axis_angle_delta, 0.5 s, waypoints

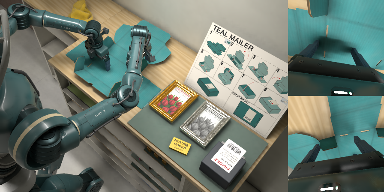R 604 -70 63, 1 8 -100, -100 -4 -2, 110. L 526 112 15, 1 0 -100, 0 -100 0, 104. Base. Camera -59 -721 1124, 42 40 -81, 67 -74 -1

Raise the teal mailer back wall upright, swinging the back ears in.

right position: -5.2 -0.1 2.8; rotation: -0.03 1.00 0.00 12.7; gripper: 11.0
left position: -0.2 0.2 -1.4; rotation: 0.10 0.73 -0.67 0.9; gripper: 10.4
base: 0.0 0.0 -0.1
